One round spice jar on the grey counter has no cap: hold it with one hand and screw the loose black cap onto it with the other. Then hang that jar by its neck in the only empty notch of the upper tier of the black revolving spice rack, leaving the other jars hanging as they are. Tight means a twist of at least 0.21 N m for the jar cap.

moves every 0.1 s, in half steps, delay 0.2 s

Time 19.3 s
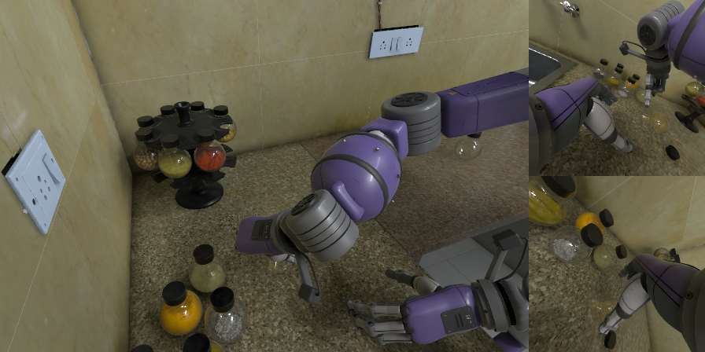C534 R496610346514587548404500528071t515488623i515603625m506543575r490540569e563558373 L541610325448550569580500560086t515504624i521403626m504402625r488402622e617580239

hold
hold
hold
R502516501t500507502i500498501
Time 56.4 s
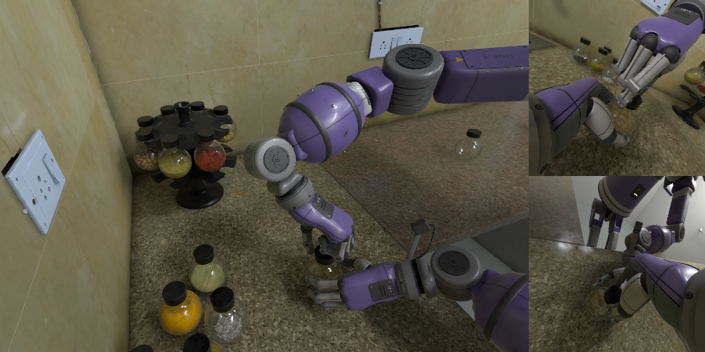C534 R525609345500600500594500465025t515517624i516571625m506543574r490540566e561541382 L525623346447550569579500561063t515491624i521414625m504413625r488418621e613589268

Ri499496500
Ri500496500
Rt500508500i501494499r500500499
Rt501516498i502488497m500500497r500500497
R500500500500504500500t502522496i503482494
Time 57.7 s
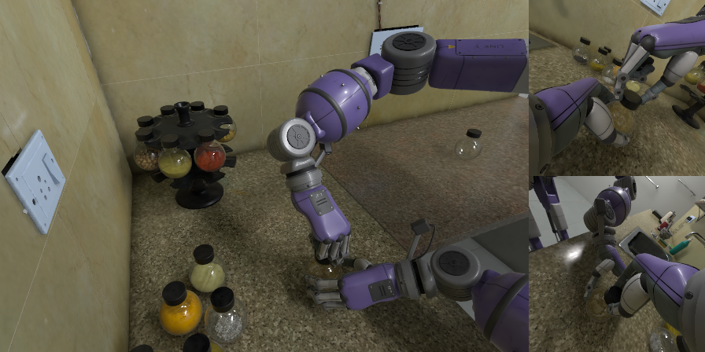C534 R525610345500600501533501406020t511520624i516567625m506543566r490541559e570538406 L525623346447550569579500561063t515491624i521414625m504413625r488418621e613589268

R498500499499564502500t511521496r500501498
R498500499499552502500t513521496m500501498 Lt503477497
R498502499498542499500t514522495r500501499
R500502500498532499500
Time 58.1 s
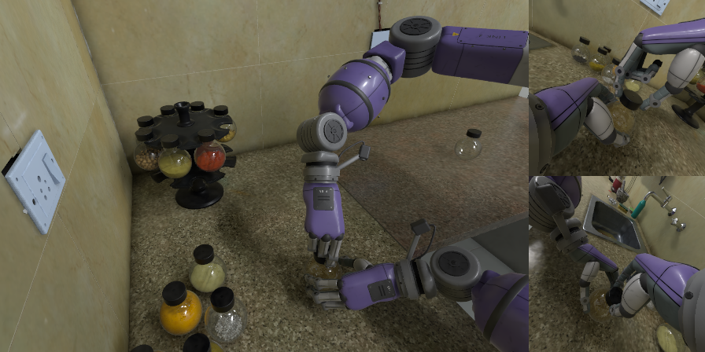C534 R525610345500600501484500401020t508520624i517566625m506544563r490542556e575534415 L525623346448550569580500560063t514491624i521414626m504413625r488418621e613589267

R500500500500520500500t515522495i500482494m500501500
hold
Rt517522495 Lt505476497
R499500502
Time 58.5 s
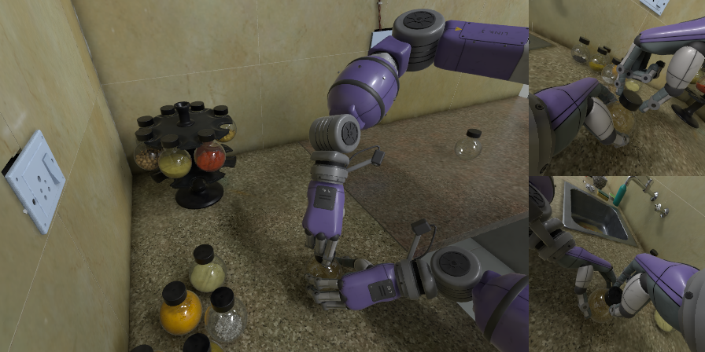C534 R525610344500600500470500405021t508520624i516566625m506545563r490543556e577532416 L525623346448550569580500560063t514491624i521414626m504413625r488418621e613589267

Rt512517497i501486496
R499502502500500500500t502506499i500495499
Rt497500500i500501500
Rt498499500
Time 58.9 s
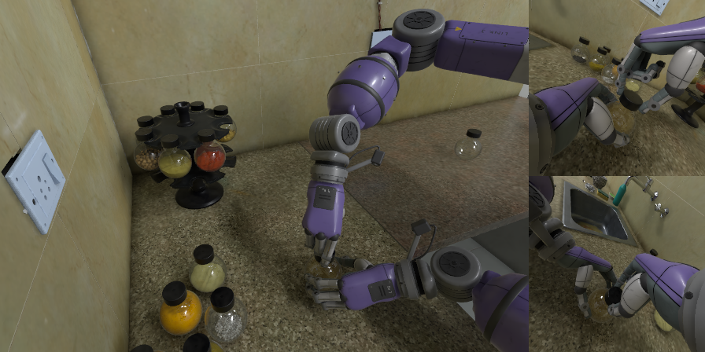C534 R525610345500600500470500405022t510519624i515567625m506545563r490543556e577532416 L525623346448550569580500560063t515491624i521414626m504413625r488418621e613589267

Rt500498500i501501500
Rt501497500i501501500
Rt501495500i500507500m500499502r500499502
R499500502496510494500t504494500i500512499m500499505r500499505
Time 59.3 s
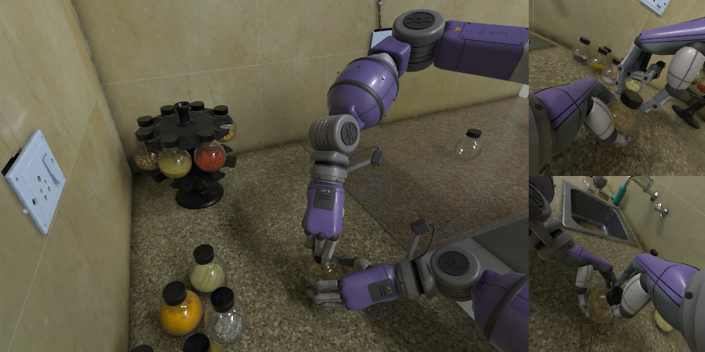C534 R525610345500600500470500405025t508517624i516569626m506545563r490543556e577532417 L525623346447550569579500561063t518491624i521414625m504413625r488419621e613589268

R497498503489520485500t505498500i499512499m500498507r500499506 Lr500501500
R494498504484530476500i500505500m500499507r500499506
R493500506480538470500t503502500i499500500m500500506r500499505
R493500506475542466500r500499504 Lt499476497r501501500
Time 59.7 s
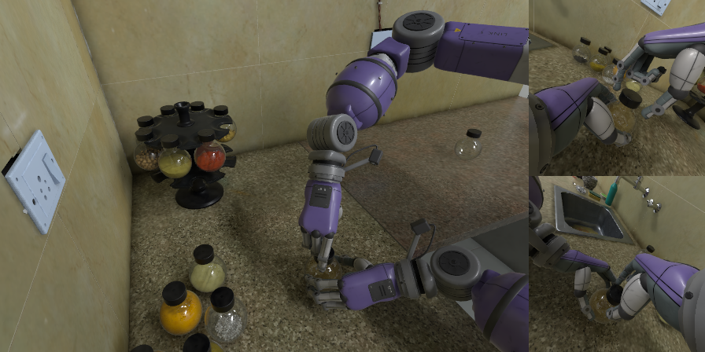C534 R524610345508600494460498408035t512513624i515581625m506543569r490541561e577533417 L525623346447550569579500561063t518491624i521414625m503413625r488419621e613590268

R495502507474546463500m500500503
R496502509473546465500
R496502509471548466500m500500501r500500501
R499502508468550474500
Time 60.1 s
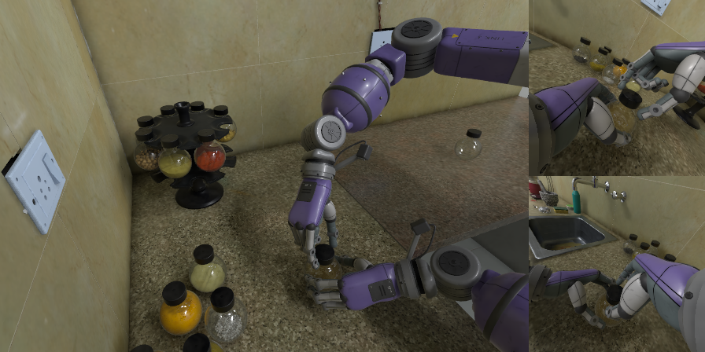C534 R524610346529590468429498429032t514514624i515580625m506543574r490540565e579537420 L525623346447550569579500561063t517491624i521414625m503413625r488419621e613590268

R503504508466552482500
R505504509465552486500
R506504507466554488500 Lt499477497r501503500
R506504507474558489500
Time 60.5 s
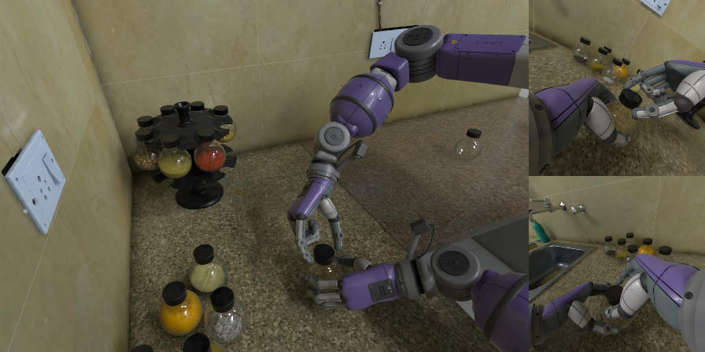C534 R524609346524573436407498462032t515514624i515580625m506543574r490540566e586542427 L525623346447550569579500561063t517491624i521414625m503413625r488419621e613590268

R506502502483560493500
R507498499497560497500e517504511
R508500497508562497500
R509502499515558495500
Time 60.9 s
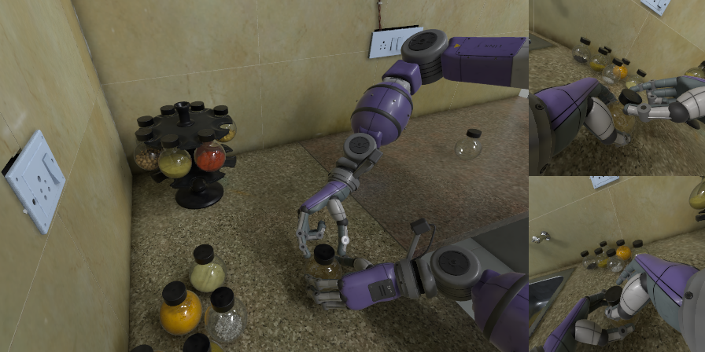C534 R524609346495563422400500506032t515514624i515580625m506543574r490540566e593544432 L525623346447550569579500561063t517491624i521414625m503413625r488419622e613590268

R505498498512552498500 Lt498477497
R505498498509542499500
R503500499506530500500
hold
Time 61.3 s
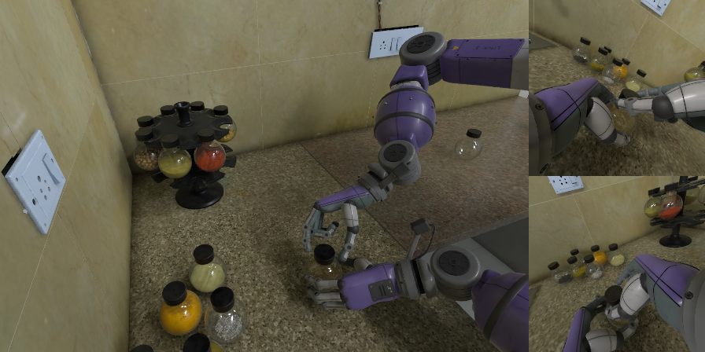C534 R525610347472569434408501540032t515514624i515580625m506543574r490540566e591545430 L525623346447550569579500561063t516491624i521414625m503413625r488419622e613590268

R498500499502504501500
hold
hold
hold
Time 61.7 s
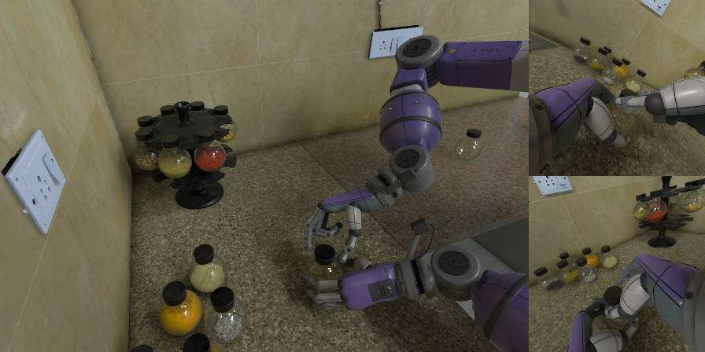C534 R525610347465571439413499549032t515514624i515580625m506543574r490540566e587546427 L525623346447550569579500561063t515491624i521414625m504413625r488418622e613590268

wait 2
Rt500505500i500495500 L500500500500498500500t500488499i500506500m500504500r500502500
R500500500498498499500 L500500500500496500500t500499500i500501500m500501500r500501500
Ri500495500 Lt500501500i500499500m500499500r500499500
Rt500504500i500496500 Lt500501500i500498500m500498500r500498500
Ri500496500 Lt500501500i500498500m500497500r500497500
Rt500503500i500496500 Lt500501500i500497500m500497500r500497500
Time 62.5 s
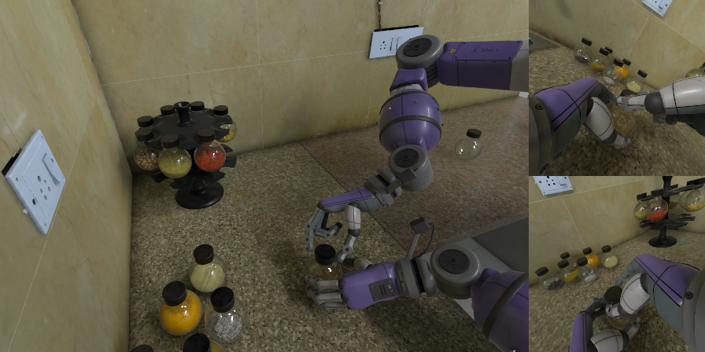C534 R525610347466570438412500548025t515519624i515575625m506543574r490540566e588546428 L525623346446550568578500562067t515494624i521413625m503412625r488418622e613590268

Rt500504500i500496500 Lt500509500i500491500m500492500r500488500
Rt500499500i500501500 Lt500511500i500490500m500491500r500486500
Rt501506499i501494499m500500499r500500499 Lt500508500i500494500m500495500r500489500
Rt501513497i502487497m500500497r500500497
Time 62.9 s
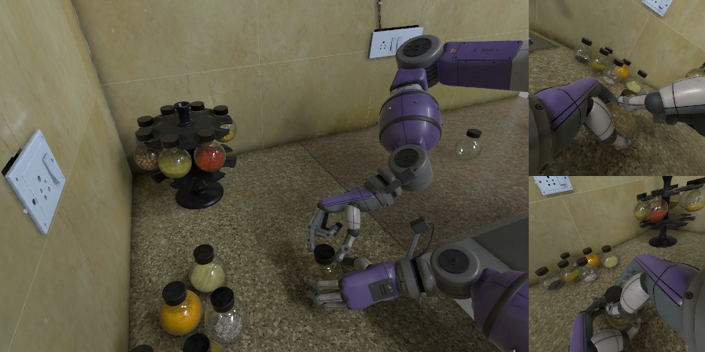C534 R525610347466570438412500548022t515521624i515572625m506543574r490540566e588546428 L525623346446550568578500562078t515499624i521406626m503406626r488410622e613590268

Rt501518496i502482496 Lt500499500m501501500
Rm500500497r500500497 L503498497
Rt502518496i502483496m500500497r500500497 L512490486500502500500
R500496500i502483496m500500497 L520478472
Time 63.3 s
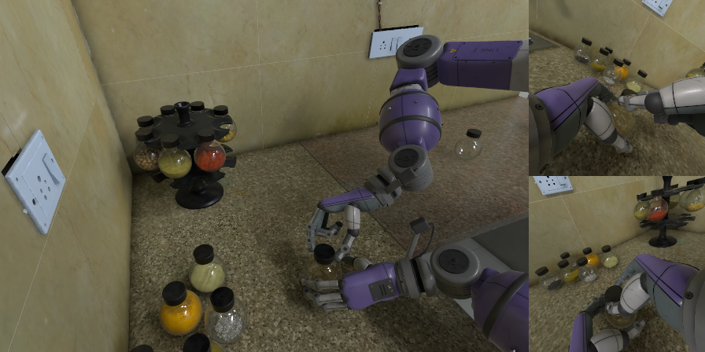C534 R525610347466570438412500548019t515523624i515570625m506543572r490540563e588546428 L525623345446550568578500562087t515504624i521402626m504403626r488402622e613590268

R498480506m500500497r500500497 L530468458500502500500e510492439
R497460514502502501500m500500497r500500497 L538460451e511488431
R495438524 L538454451e515486433
R492424536500504500500m500500497r500501497 L538450451e516484435
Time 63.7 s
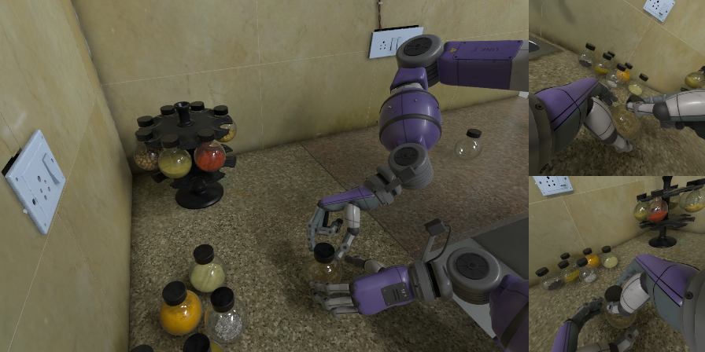C534 R524607347466570438412500548019t515523624i515570625m506543568r490540560e589545429 L531618339447550568579500561086t515504624i521402626m504403626r488402622e615589256

R488428556500512500500 L536450454e514482441
R483442577500522500500 L533452457e514480445
R481454594500528500500m500501498r500501499 L527458461
R479464599500532500500 L520470472
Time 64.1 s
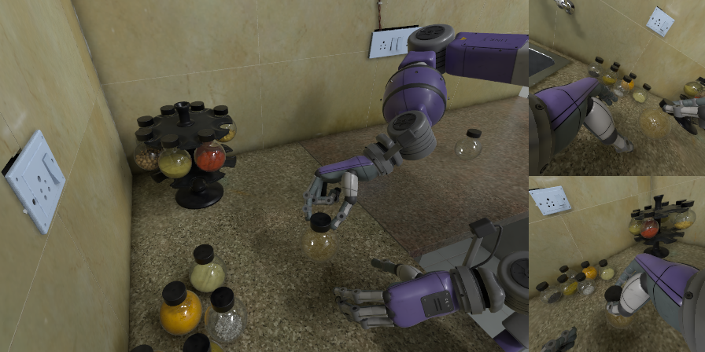C534 R522592357462571441416500554019t515523624i515570625m506544565r490541557e599540436 L539608328447550568579500561086t515504624i521402626m504403626r488402622e619585243

R479470599500532500500 L510486487
R476470600500534500500 L502494494
R478472597500532500500
R479470599500534500500 L500500500
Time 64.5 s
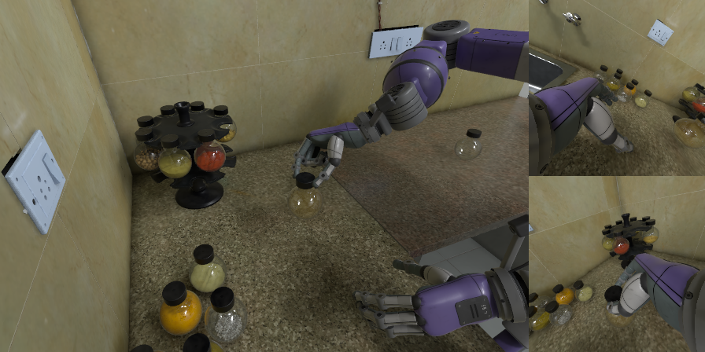C534 R517584379449571451430500572020t515523624i515570625m506544563r490542556e608539441 L542602323447550568579500561086t515504624i521402626m504403626r488402622e620583239

R479470599500534500500
R478472597500532500500
R473472597502532501500
R468474593502532501500
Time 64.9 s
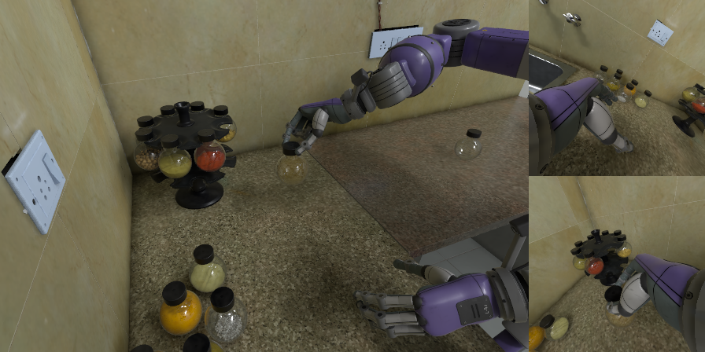C534 R511578401439571464450500587020t515523624i515570625m506544563r490542556e612539442 L543602323447550568579500561086t515504624i521402626m504403626r488402622e621583239

R453482567500522500500
R439492544500514500500
R442498521
R455502510
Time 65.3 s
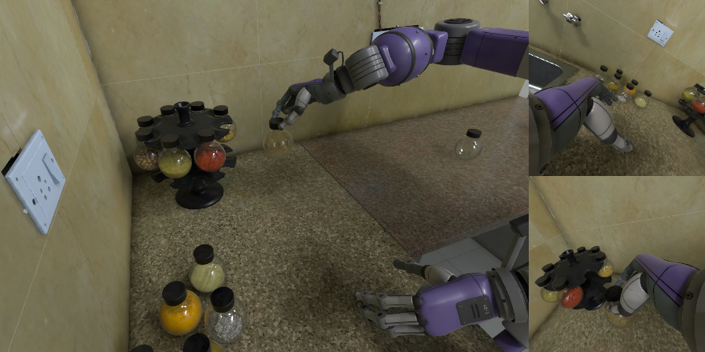C534 R504573417434571476467500594020t515523624i515570625m506544563r490542556e610538442 L543602323447550568579500561086t515504624i521402626m504403626r488402622e621583239

R475500503
hold
hold
hold
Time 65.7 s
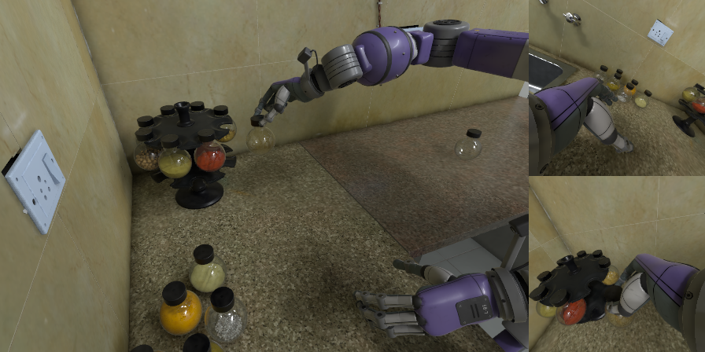C534 R494573421433571478469500595020t515523624i515570625m506544563r490542556e603538438 L542602323447550568579500561086t515504624i521402626m504403626r488402622e620583239

hold
hold
hold
R493500501
R485500505
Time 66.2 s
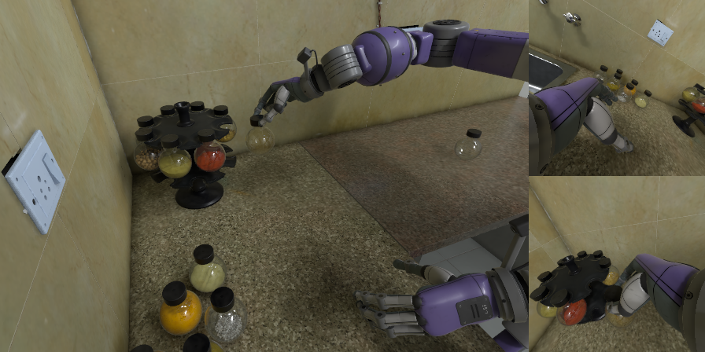C534 R494573421433571478469500595020t515523624i515570625m506544563r490542556e603538438 L542602323447550568579500561086t515504624i521402626m504403626r488402622e621583239

R472502504
R461500506
R455500503
R457500504
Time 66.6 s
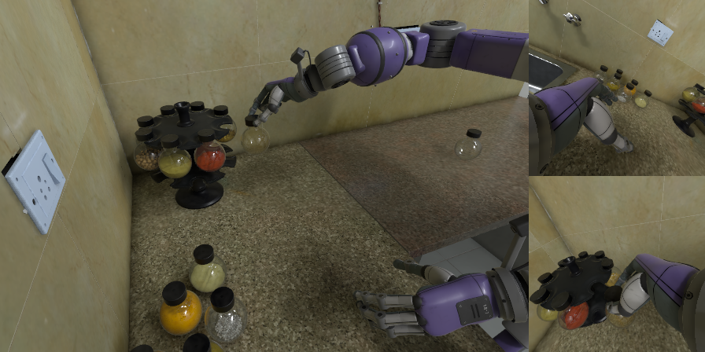C534 R489573421433571478469500595020t515523624i515570625m506544563r490542556e599538436 L543602323447550568579500561086t515504624i521402626m504403626r488402622e621583239

R464500505
R470500505t500518496r500501499
R475500503
R478498502
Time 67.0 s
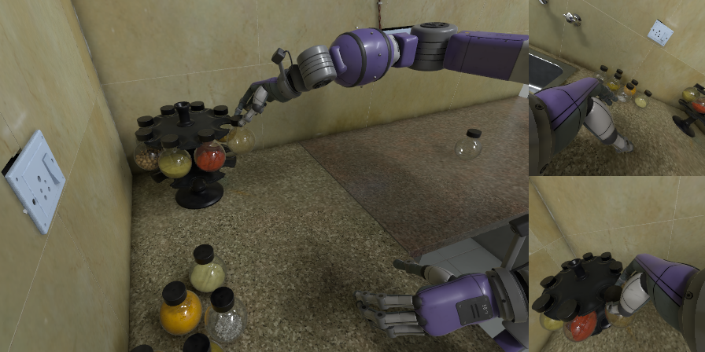C534 R481574422433571478469500595020t515523624i515570625m506544563r490542556e592539432 L542602323447550568579500561086t515504624i521402626m504403626r488402622e621583239

R480498502
R482500501
R487502501
R491502501
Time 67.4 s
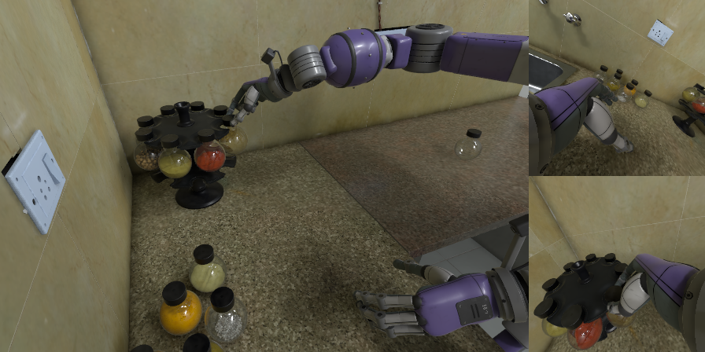C534 R476574423433571478469500595020t514523624i515570625m506544563r490543555e589539429 L542602323447550568579500561086t515504624i521402626m504403626r488402622e621583239

R496504500
R497506501
hold
Rt503518496
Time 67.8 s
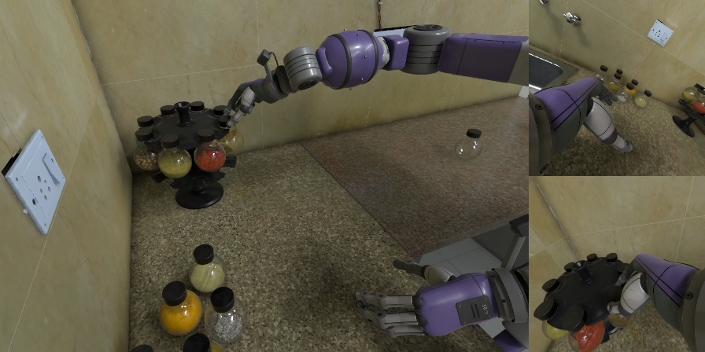C534 R475574423433571478469500595020t514523624i515570625m506544563r490543555e588539428 L542602323447550568579500561086t515504624i521402626m504403626r488402622e621583239

hold
hold
hold
hold
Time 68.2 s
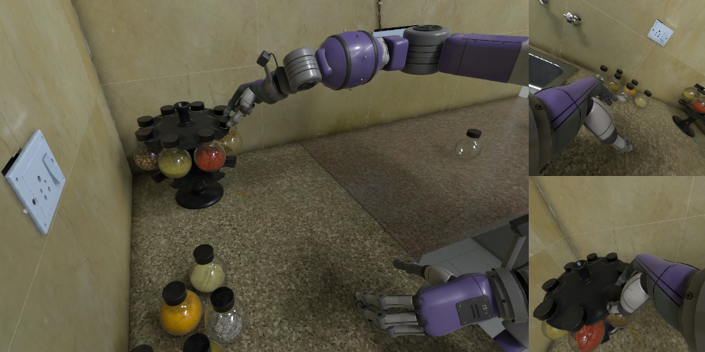C534 R475575423433571478469500595020t515523624i515570625m506544563r490543555e588539428 L542602323447550568579500561086t515504624i521402626m504403626r488402622e621583239

Rt500509498i501491498
R500498500t499500500i500499500
R500494500t500499500i500501500
R500492500t500499500i500502500
R504488502t500499500i500502500
R508484501t500498500i500502500
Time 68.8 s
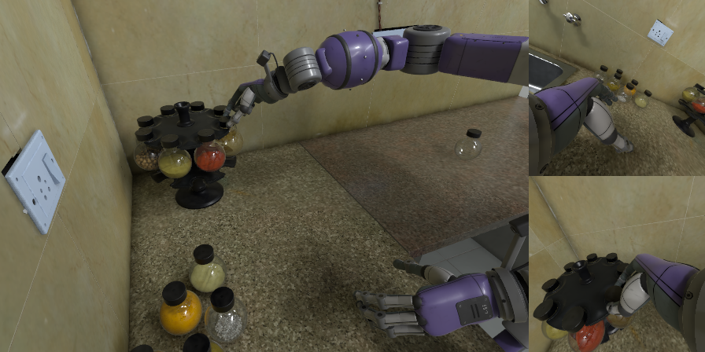C534 R475574423433571478469500595022t515521624i515572625m506544563r490543555e588539428 L542602323447550568579500561086t515504624i521402626m504403626r488402622e621583239

R519478506t500492500i500507500m500499504r500498504
R535474510t500493500m500500506r500497506
R557470515m500500507r500497507
R577470517i500501500m500500506r500499506
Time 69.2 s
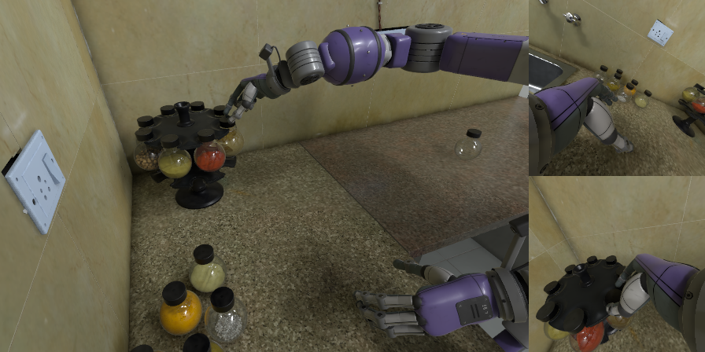C534 R478570424433571478469500595029t515517624i515577625m506544565r490542557e592538431 L542602323447550568579500561086t515504624i521402626m504403626r488402622e621583239

R593470516m500499505r500500505
R600474515
R596478513m500500502
R586482512e576506527
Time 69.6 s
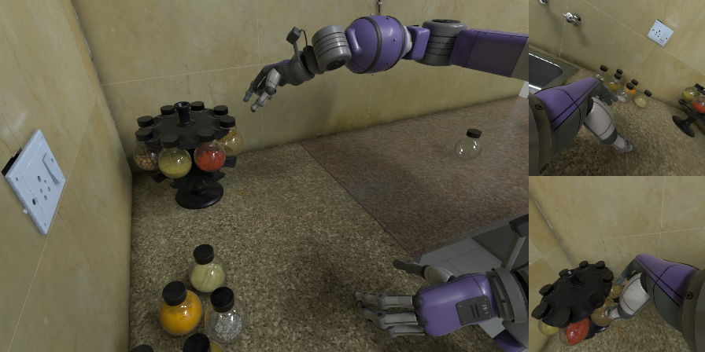C534 R495564427432571478469500595033t515513624i515580625m506543573r490540565e608537441 L542602323447550568579500561086t515504624i521402626m504403626r488402622e621583239

R566486508e558510517
R543492505
R523496503
hold
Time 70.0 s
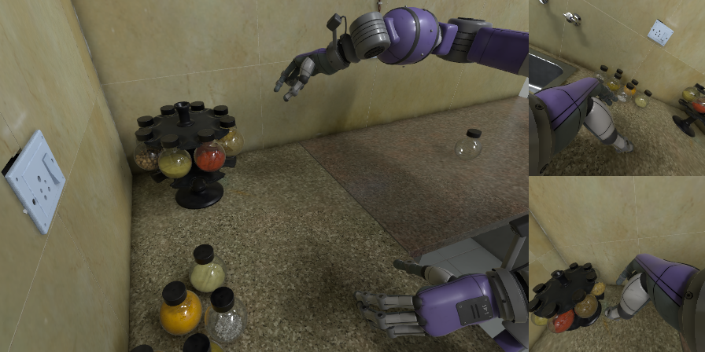C534 R510560429432571479469500595033t515513624i515579625m506544574r490540566e619538445 L543602323447550568579500561086t515504624i521402626m504403626r488402622e620584239

hold
hold
hold
hold
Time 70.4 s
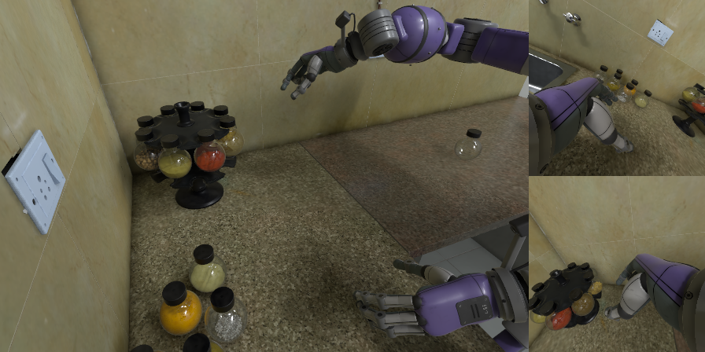C534 R513560430433571478469500595033t515513624i515579625m506544574r490540566e622538445 L542602323447550568579500561086t515504624i521402626m504403626r488402622e621584239

hold
hold
hold
hold
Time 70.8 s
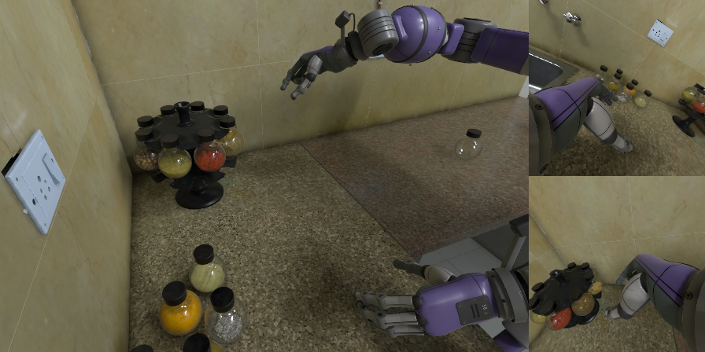C534 R513560430433571478469500595033t515513624i515579625m506544574r490540566e622538445 L543602323447550568579500561086t515504624i521402626m504403626r488402622e620584239

hold
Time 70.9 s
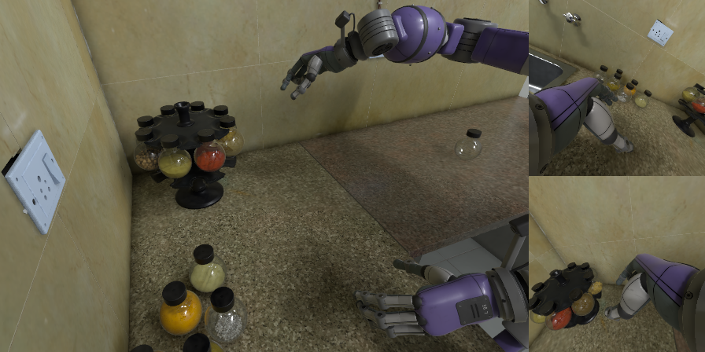C534 R513560430433571478469500595033t515513624i515579625m506544574r490540566e622538445 L543602323447550568579500561086t515504624i521402626m504403626r488402622e620584239

R500500500
done
